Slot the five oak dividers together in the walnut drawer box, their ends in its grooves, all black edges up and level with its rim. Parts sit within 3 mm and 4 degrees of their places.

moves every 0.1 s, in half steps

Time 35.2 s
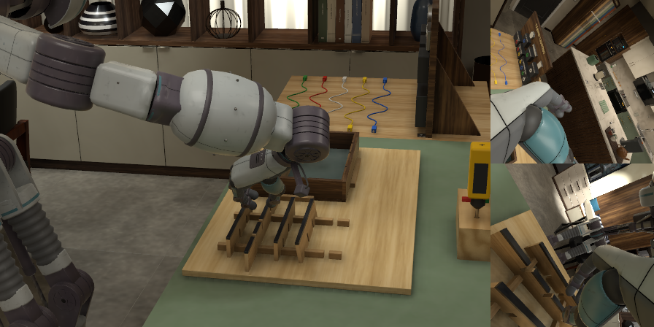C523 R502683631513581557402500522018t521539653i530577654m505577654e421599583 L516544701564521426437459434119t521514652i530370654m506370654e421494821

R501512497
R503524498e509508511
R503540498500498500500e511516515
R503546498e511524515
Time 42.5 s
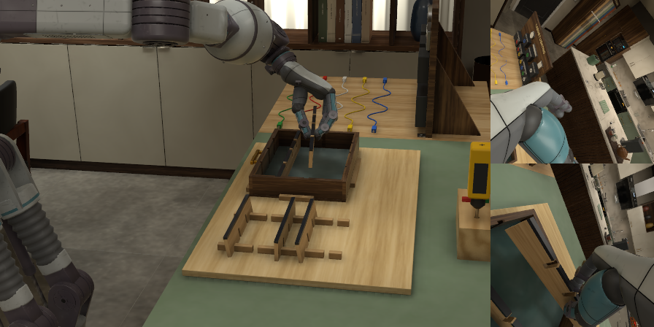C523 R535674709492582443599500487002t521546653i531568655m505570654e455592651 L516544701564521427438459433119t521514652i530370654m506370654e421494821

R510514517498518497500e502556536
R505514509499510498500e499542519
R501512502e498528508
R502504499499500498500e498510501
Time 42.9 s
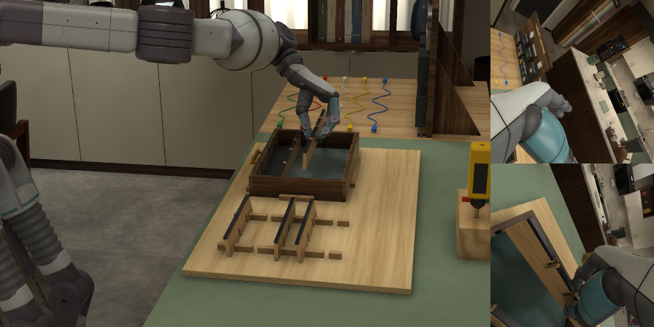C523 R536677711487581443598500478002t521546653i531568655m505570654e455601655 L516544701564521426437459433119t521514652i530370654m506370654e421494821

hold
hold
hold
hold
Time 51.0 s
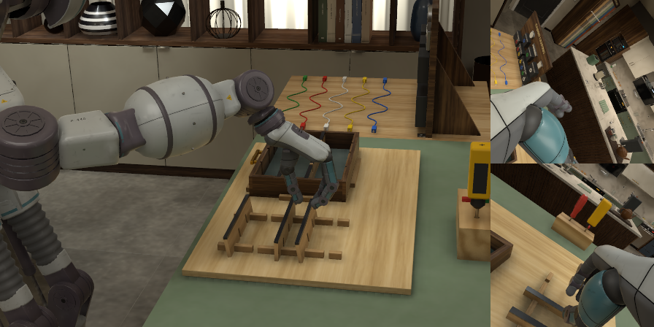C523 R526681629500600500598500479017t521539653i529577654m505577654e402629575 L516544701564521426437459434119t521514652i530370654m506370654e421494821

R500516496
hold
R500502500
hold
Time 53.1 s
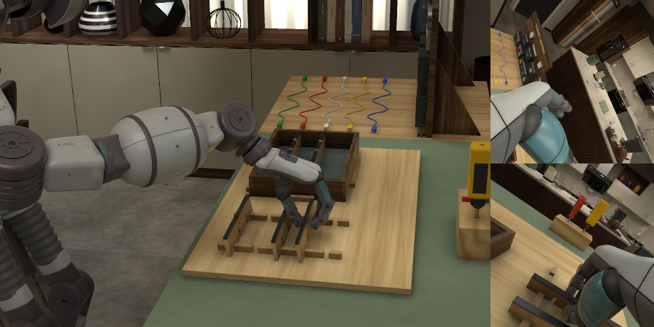C523 R526693629516599496596483479013t521541653i529575655m505575654e394638575 L516544701564521426437459433119t521514652i530370654m506370654e421494821

Rt500504500i500495500m500496500
Rt500503500i500495500m500496500
Rt500503500i500495500m500496500
Rt500504500i500495500m500496500
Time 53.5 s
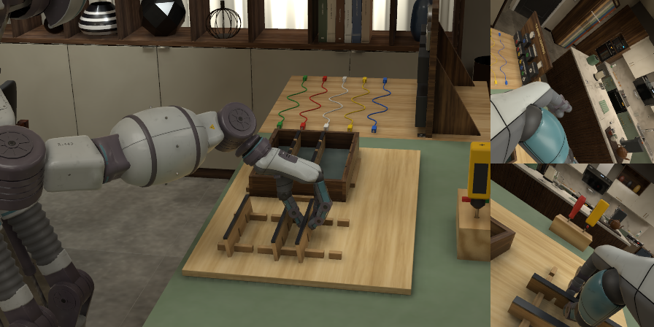C523 R526692629516599496596483479005t521544653i529570655m505570654e394638575 L516544701564521426437459434119t521514652i530370654m506370654e421494821

Rt500499500i500499500m501500500
Rt501507498i500495498m501499499
Rt501514495i500491496m501497498
Rt502519494i500487495m500495498
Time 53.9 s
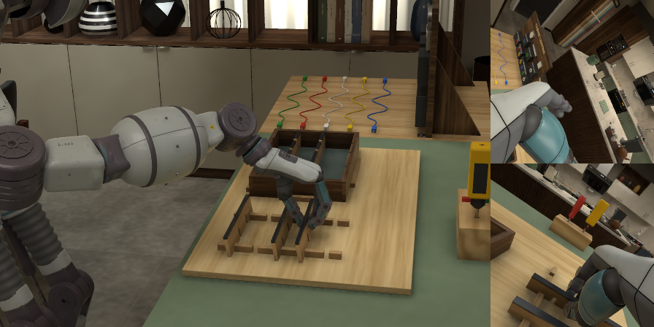C523 R526693629516599496596483479003t522545653i530569655m506570654e394638575 L516544701564521426437459433119t521514652i530370654m506370654e421494821

Rm500495498
Rm500494498
R500490500
R500478500
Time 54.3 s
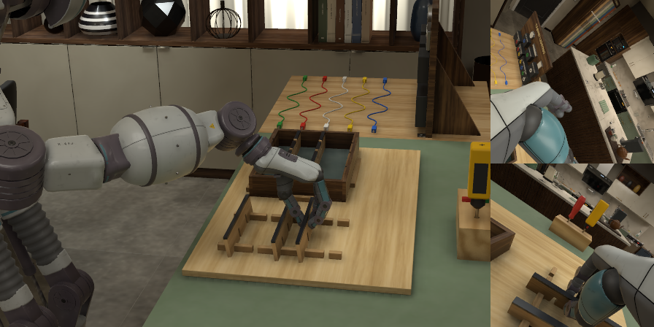C523 R526691629516599496596483479002t522546653i530569655m506570654e394638575 L516544701564521426437459433119t521514652i530370654m506370654e421494821

R501454502
R500434504500498500500
R502428520501492502500e514464492
R501438538499484503500
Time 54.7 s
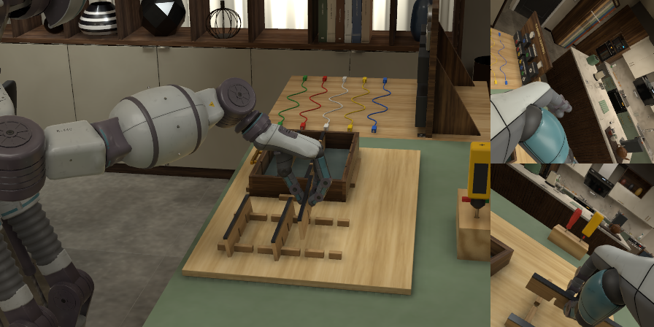C523 R526678632516599497597484483002t522546653i530569655m506570654e396633573 L516543701564521426437459434119t521514652i530370654m506370654e421494821

R504456560499474503500
R505476578500466504500
R508486586500462504500e535486517
R507488588500462504500e537484520
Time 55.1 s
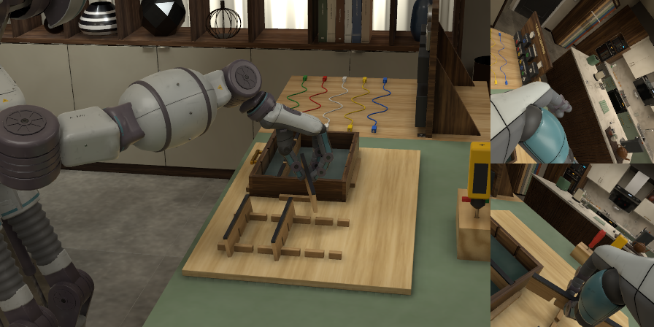C523 R527673649514599500599486507002t522546653i530569655m506570654e402629575 L516544701564521427438459433119t521514652i530370654m506370654e421494821

R504488588500462504500e538486522
R505490589502462503500e540488526
R505494589500462504500
R507492588500462504500
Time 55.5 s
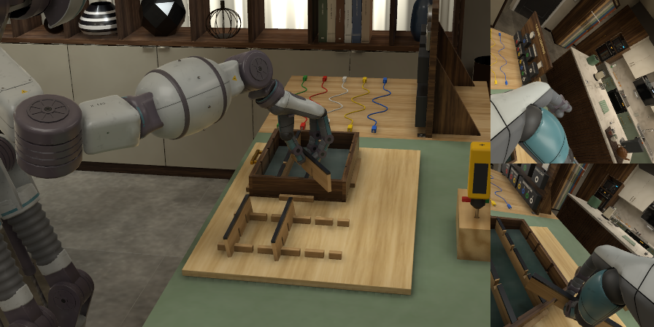C523 R528671668510599502593490535002t522546653i530569655m506570654e411627581 L516544701564521427438459433119t521514652i530370654m506370654e421494821

R507492588500462504500
R505496589500462504500
R505498589499462503500e549488546
R507498588499462503500
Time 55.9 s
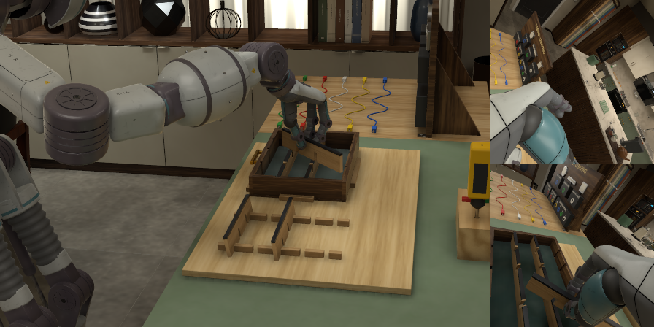C523 R530670688507600504580493560002t522546653i530569655m506570654e421625590 L516544701565521427438459433119t521514652i530370654m506370654e421494821

R507498588499462503500
R505502589498462504500
R505500589497462502500
R505500589498462501500
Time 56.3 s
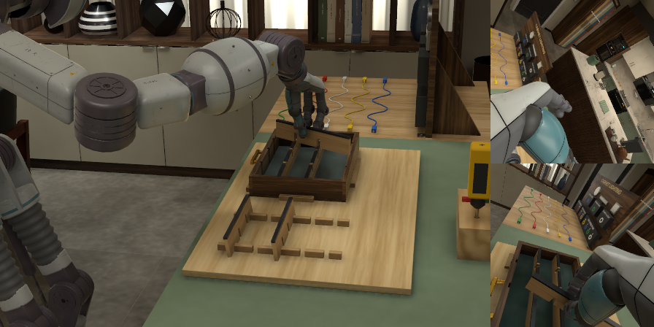C523 R531671707503600503560496580002t522546653i530569655m506570654e432624604 L516544701565521427438459433119t521514652i530370654m506370654e421494821

R505504589499462503500e547496574
R505506589497462502500
R505506589497462502500
R504508588498464501500
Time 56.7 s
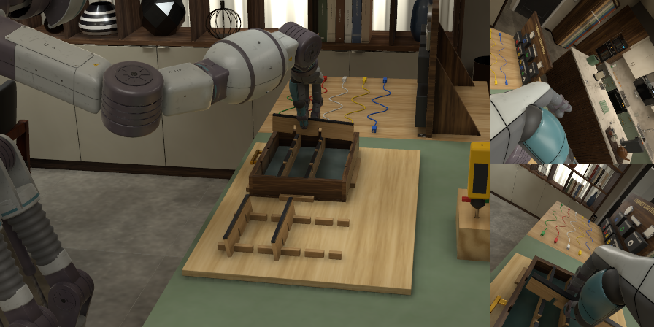C523 R532672726501600502535498594002t522546653i530569655m506570654e442624621 L516544701565521427438459433119t521514652i530370654m506370654e421494821

R504512571497472499500
R502516552497480499500
R501514530498488501500
R500512512500494500500
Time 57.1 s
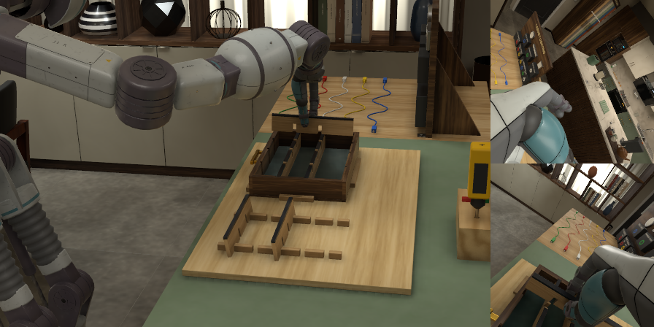C523 R532675736500600500521500598002t522546653i530569655m506570654e446625635 L516544701564521427438459433119t521514652i530370654m506370654e421494821

hold
hold
hold
R500500500
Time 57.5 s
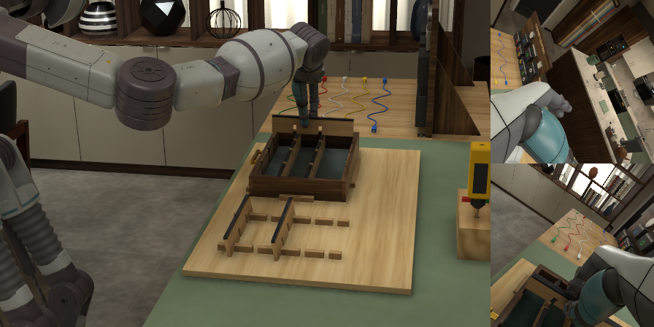C523 R532676736501600500521499598002t522546653i530569655m506570654e446625635 L516544701564521426437459433119t521514652i530370654m506370654e421494821

hold
R499504498501500497500
R498506497500502493500t503517494m500494497
R498510497501504490500e493504479
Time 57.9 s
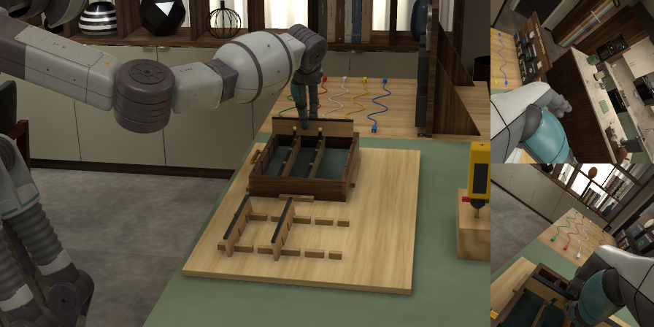C523 R532677736504600500522499598002t522546653i530569655m506569654e446626634 L516544701564521426437459434119t521514652i530370654m506370654e421494821

R498512497501504490500
R498512497502502492500
R499512498
R500510500
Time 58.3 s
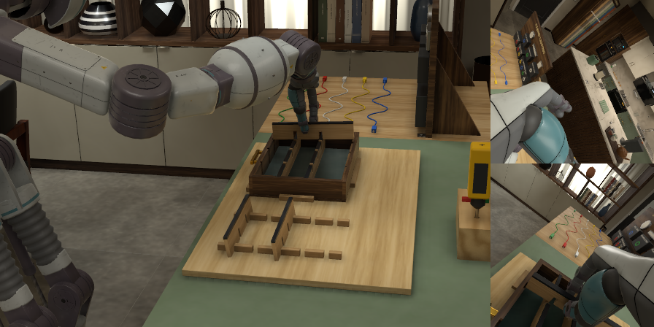C523 R532679735509600502523496597002t522546653i530569655m506569654e444628630 L516544701564521426437459434119t521514652i530370654m506370654e421494821

R499510503
R498508501
R497504502
R498504501500500504500
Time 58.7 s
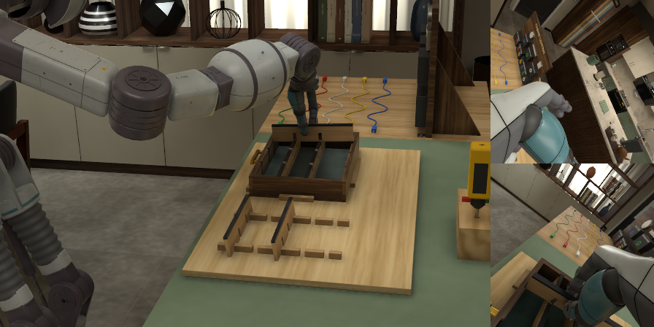C523 R532681735509600502523496597002t522546653i530568655m506569654e444629630 L516544701564521426437459434119t521514652i530370654m506370654e421494821

R500508500502500508500
R504508500502500508500
R504506500502500508500
R502504499
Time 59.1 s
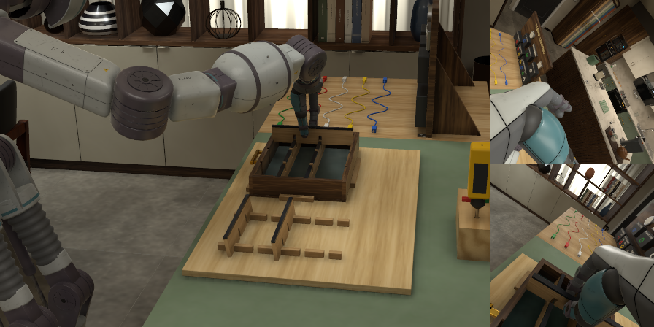C523 R532682735502600503523496597002t522546653i530568655m506569654e444630633 L516544701564521427438459433119t521514652i530370654m506370654e421494821

hold
hold
hold
hold
Rt504522491i499484493m501492496
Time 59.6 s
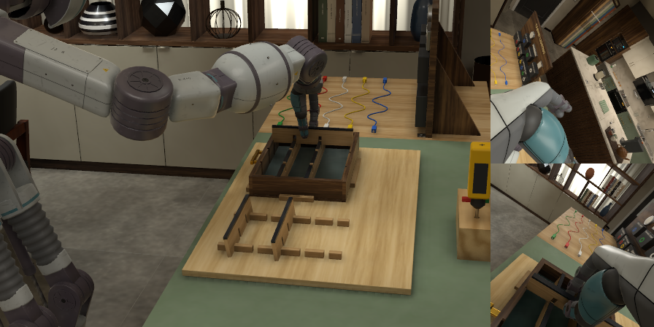C523 R532682735503600503523496597002t522546653i530568655m506569654e444630633 L516544701564521426437459433119t521514652i530370654m506370654e421494821

R502504499501500502500t504523491
R502506499502500503500t504524491i499482493m501491496
R500510500502500503500
R500512500
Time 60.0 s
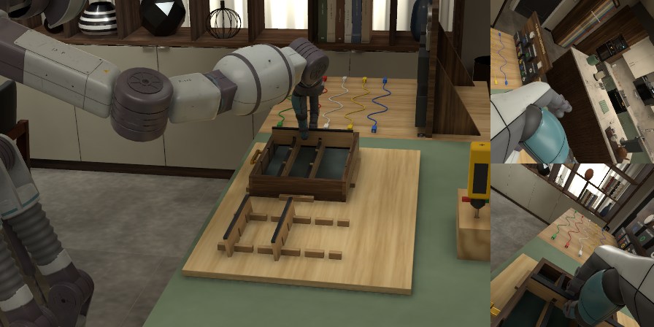C523 R532684735501600505523495597002t522546653i531568655m506569654e444631634 L516544701564521426437459433119t521514652i530370654m506370654e421494821

R500512500
R498512501499500498500
R498514501
R498514501501500497500
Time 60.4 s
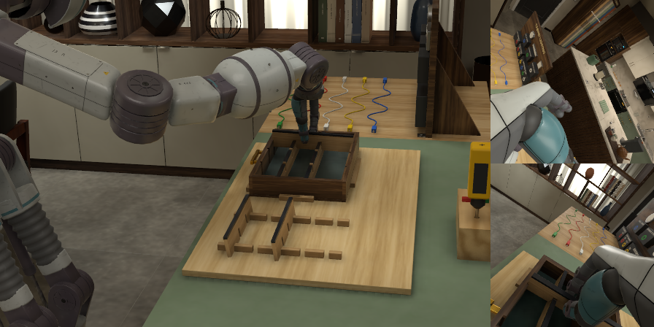C523 R532686735502600504523496597002t522546653i531568655m506569654e444632634 L516544701564521426437459433119t521514652i530370654m506370654e421494821

R498512501
R499512498499500498500
R500512500
R498514501
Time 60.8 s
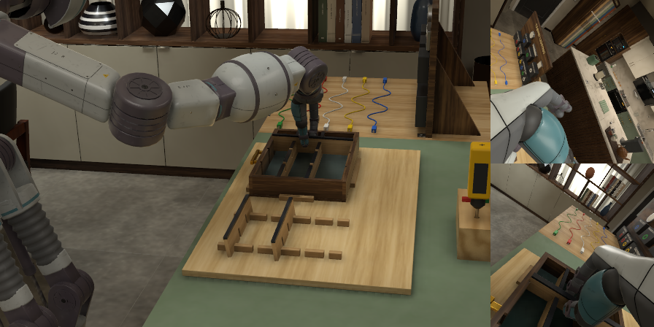C523 R532689735503600504523495597002t522546653i531568655m506569654e443633634 L516544701564521426437459433119t521514652i530370654m506370654e421494821

R498512501
R500512500
R500512500e500498500
R500510500
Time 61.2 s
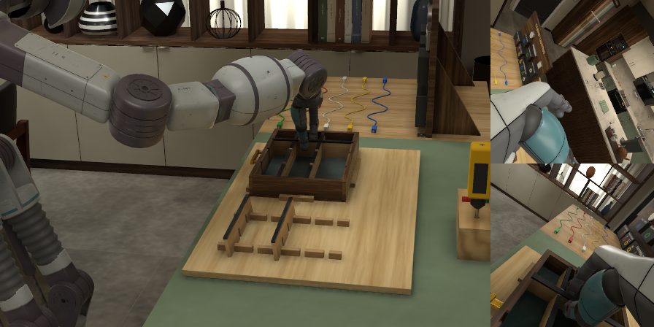C523 R532691735503600504523496597002t523546653i531568655m506569654e443634634 L516544701564521426437459433119t521514652i530370654m506370654e421494821

R500508500
hold
hold
R500500500
hold
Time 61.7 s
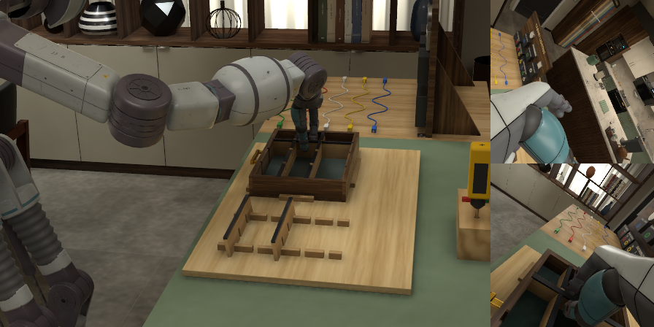C523 R532691735503600504523495597002t523546653i531568655m506569654e443634634 L516544701564521426437459433119t521514652i530370654m506370654e421494821

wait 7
Rt503517494i498489495m500494497
R500504500t501504499i499497499m500499499
R500506500t500499500i501500500m500501500
Ri501500500
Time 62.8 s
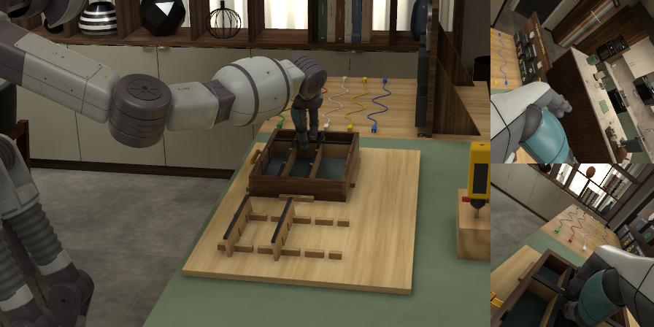C523 R532692735503600504523495597005t522544653i531569655m506570654e443634635 L516544701564521426437459434119t521514652i530370654m506370654e421494821

Rt500499500i501501500m500501500
Rm500501500
Rt500497500i500504500m500504500
Rt500494500i499509499m500506500
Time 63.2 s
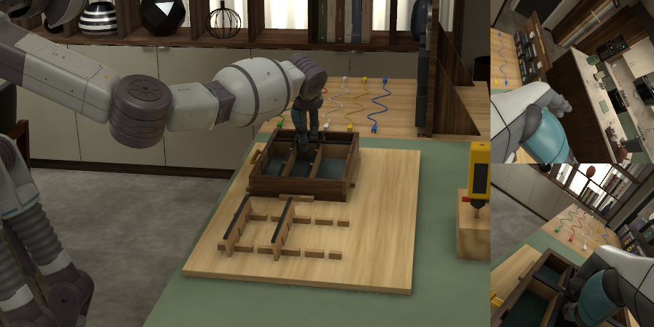C523 R532692735503600504523495597010t522542653i532572655m506573654e443634635 L516544701564521426437459434119t521514652i530370654m506370654e421494821

Ri499508499
Rt499498500i499504500
R500498500
R500492500i499499500
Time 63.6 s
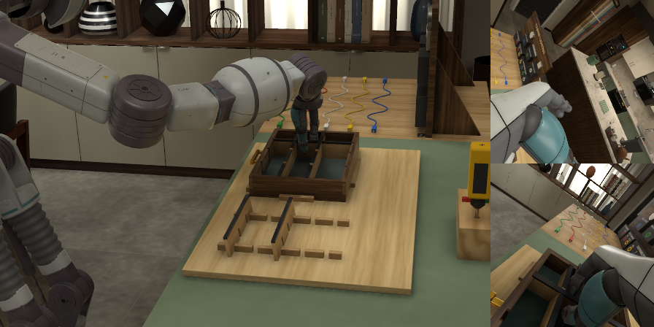C523 R532692735503600504523495597018t521538653i531578655m506577654e443634635 L516544701564521426437459434119t521514652i530370654m506370654e421494821

R500478500
R499456498m499500500
R498440492500502500500
R492436477500510500500
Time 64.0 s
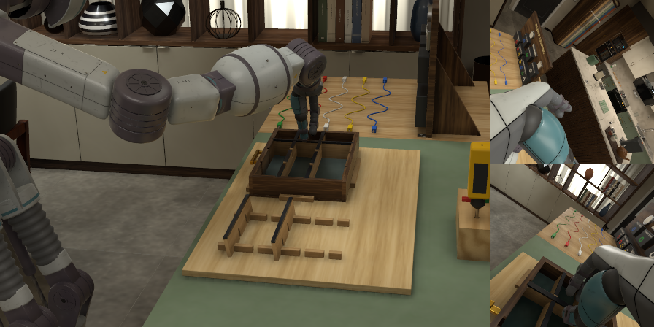C523 R532682734503600504525495597017t521539653i530577654m505577654e443631632 L516543701564521426437459434119t521514652i530370654m506370654e421494821

R483448459498518501500e488470438
R476466438498528501500e476476417
R471484425501534502500e462488409
R467494418501536502500
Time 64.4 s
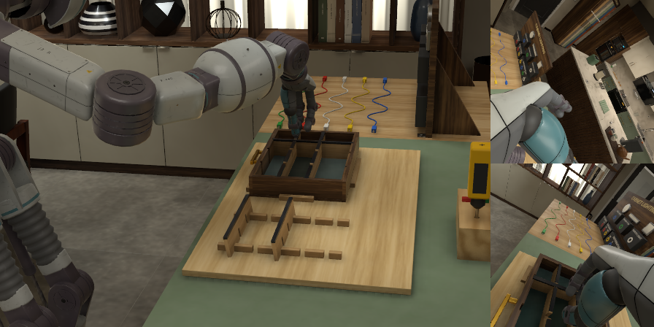C523 R526675720503600503545496589017t521539653i530577654m505577654e438626616 L516544701564521426437459434119t521514652i530370654m506370654e421494821

R466492416500536500500
R466498416498538501500
R467500418499538503500
R467498418499538503500e449494430
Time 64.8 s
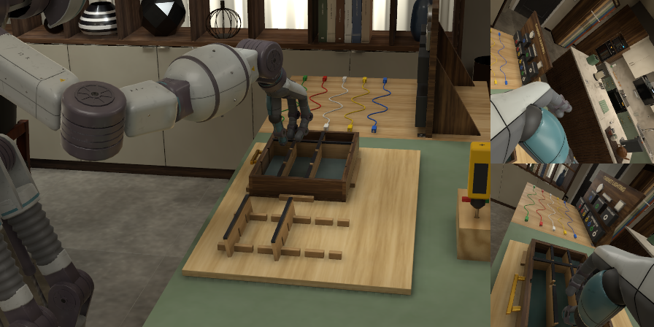C523 R519674702504600502568496573017t521539653i530577654m505577654e427626598 L516544701564521426437459434119t521514652i530370654m506370654e421494821

R466500416499538503500e446494434
R466500416499538503500e445498440
R467500418499538503500e445502444
R467500418498538501500e445502448
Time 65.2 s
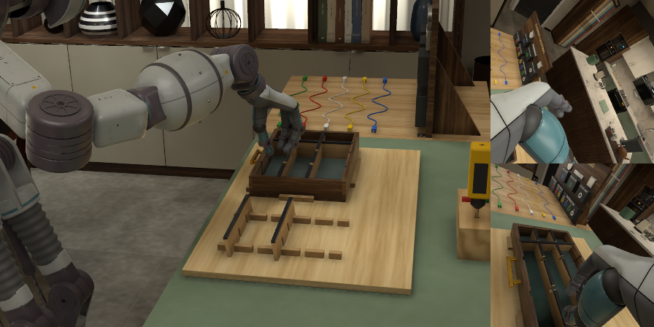C523 R511674684503600501586497551017t521539653i530577654m505577654e415626585 L516544701564521426437459434119t521514652i530370654m506370654e421494821

R468502417498538501500e443502452
R468502417499538503500e443502457
R467504418499538503500e444502458
R466506416498538501500e445500460
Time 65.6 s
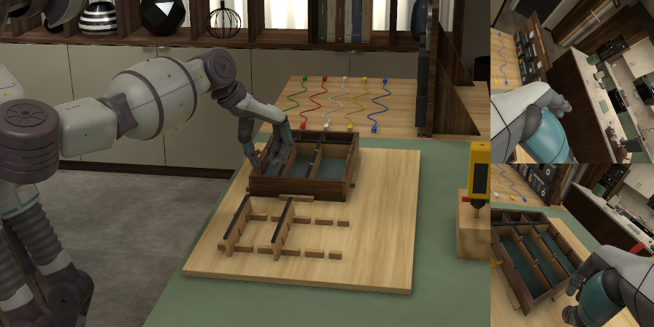C523 R504675666502600500597498524017t521539653i530577654m505577654e402626575 L516544701564521426437459434119t521514652i530370654m506370654e421494821

R466506416498536501500
R467504418499536503500
R469506418499538503500
R468510419499538503500e450496473
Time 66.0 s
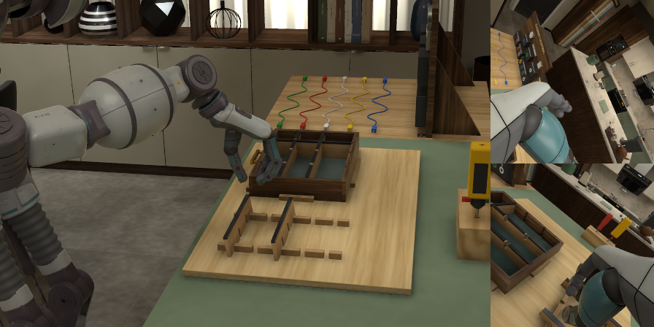C523 R497676648501600500600499496017t521539653i530577654m505577654e390627567 L516544701564521426437459434119t521514652i530370654m506370654e421494821

R470514427499534503500e454496476
R478520441498526501500e463502484
R484530461498518501500e474508492
R494526481
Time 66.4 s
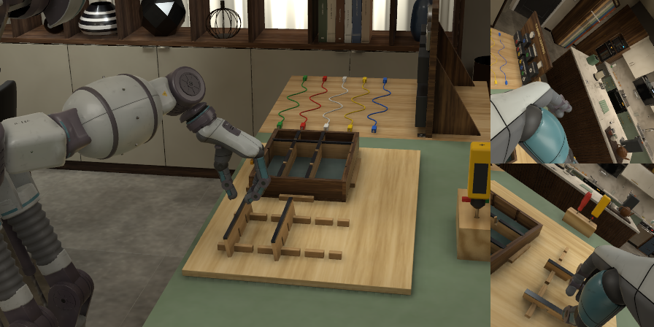C523 R492681637500600500598500479017t521539653i530577654m505577654e381627563 L516544701564521426437459434119t521514652i530370654m506370654e421494821

R499518494
hold
R498504501
R500500500
hold
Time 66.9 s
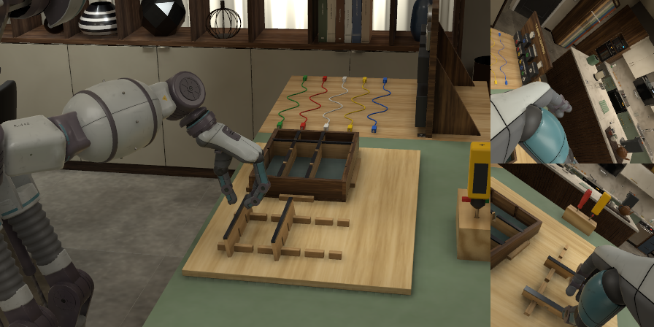C523 R492683637500600500598500479017t521539653i530577654m505577654e381628563 L516544701564521426437459434119t521514652i530370654m506370654e421494821

R500504500
R497512502
R496522505
R496536505497502499500
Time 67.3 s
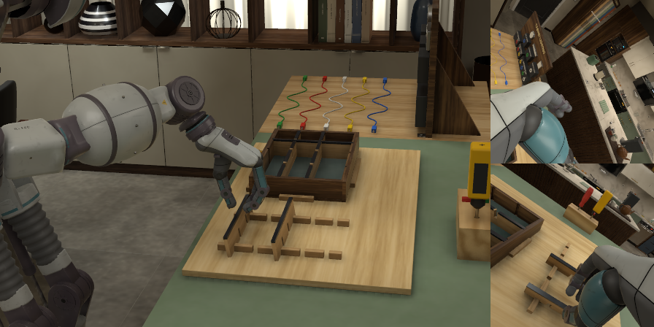C523 R492686637500600500598500479017t521539653i530577654m505577654e380629564 L516544701564521426437459433119t521514652i530370654m506370654e421494821

R497542502
R498538501
R500524500
hold
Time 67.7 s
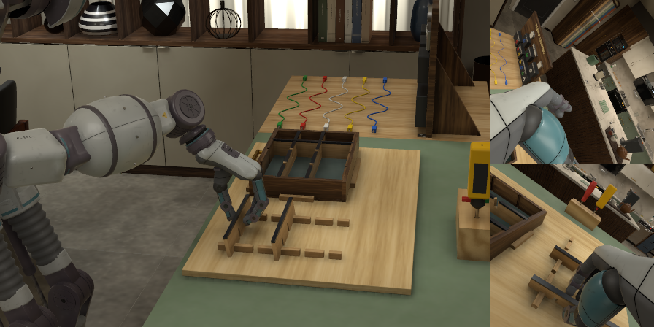C523 R491693637500600499598500478017t521539653i530577654m505577654e380633565 L516544701564521426437459433119t521514652i530370654m506370654e421494821

R500504500
R500500500
hold
Rt500502500i500498500m500498500
Rt500505500i500496500m500495500
Ri500496500
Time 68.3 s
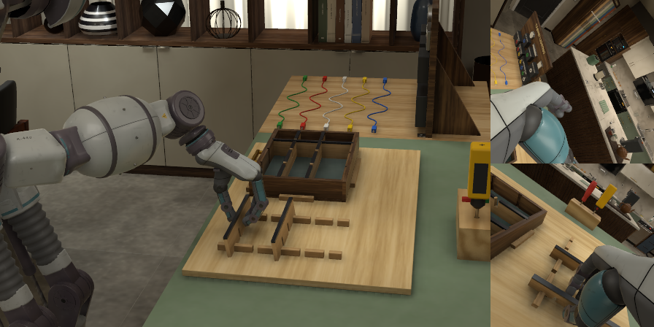C523 R491693637500600499598499478014t521540653i530575654m505575654e380633565 L516544701564521426437459433119t521514652i530370654m506370654e421494821

Rt500505500i500496500m500495500
Rt500504500i500496500m500495500
Rt500504500i500496500m500495500
Rt500499500i500495500m500501500
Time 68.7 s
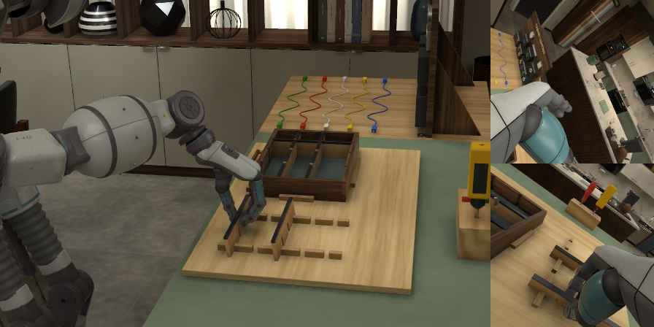C523 R491693637500600499598499478006t521544654i530571655m505570655e380633565 L516544701564521426437459434119t521514652i530370654m506370654e421494821

Rt500505498i500498499m501498499
Rt501513496i500494498m501495498
Rt502520494i500491496m501493497
Rt502519494i499489496m500493497
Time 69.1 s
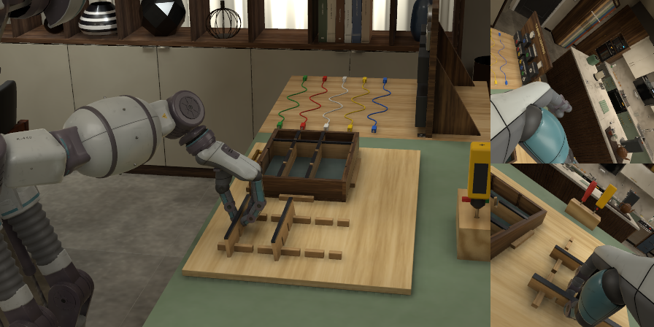C523 R492693637500600499598499478003t522546653i530570655m506570655e380633565 L516544701564521426437459433119t521514652i530370654m506370654e421494821

Ri499488495m500492496
R500498500m500491496
R500490500
R500474500e505484493
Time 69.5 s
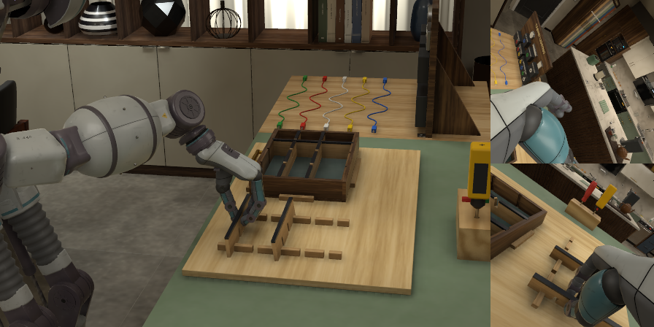C523 R492692637500600499598499478002t521547653i529570654m505570655e380633565 L516544701564521426437459433119t521514652i530370654m506370654e421494821

R500448500e507472492
R503432505500496500500e509470492
R508428518500490500500e519470496
R513444534501482502500
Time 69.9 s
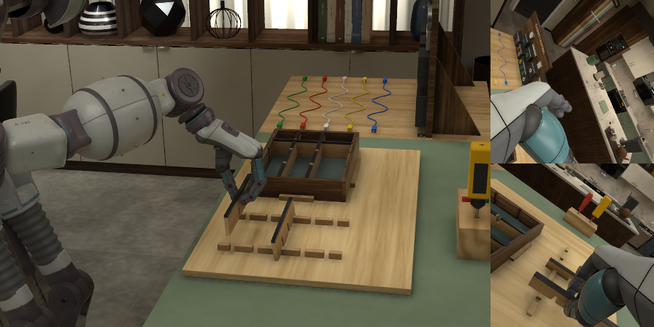C523 R492680639501600499598499482002t521547653i529570654m505570655e382627564 L516544701564521426437459433119t521514652i530370654m506370654e421494821

R523460549501474502500
R530474561500466500500
R532486567500462500500
R533488569502462499500e546492524
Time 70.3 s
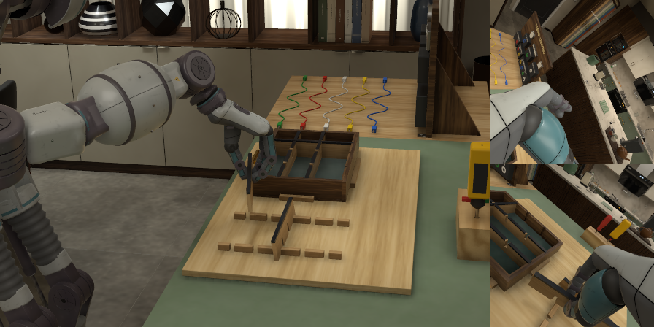C523 R498673651500600499600500505002t521547653i529570654m505570655e391625567 L516544701564521427438459433119t521514652i530370654m506370654e421494821

R532490567502462499500e546490524
R530490568502462499500e548492528
R529494571501462502500
R533492569502462499500
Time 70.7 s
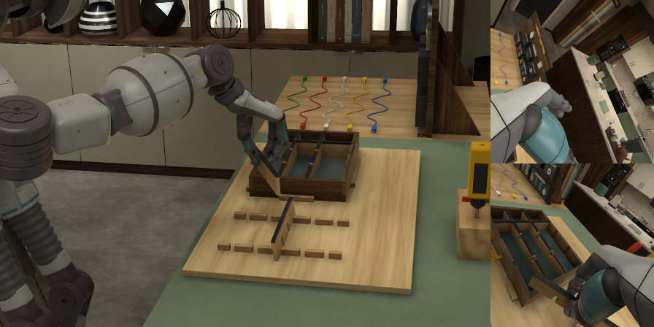C523 R504671666500600499594500533002t521547653i529570654m505570655e402623573 L516544701564521427438459433119t521514652i530370654m506370654e421494821

R533494569502462499500
R530498568502462499500
R530496568502462499500e553492541
R530498568500462500500e553492544
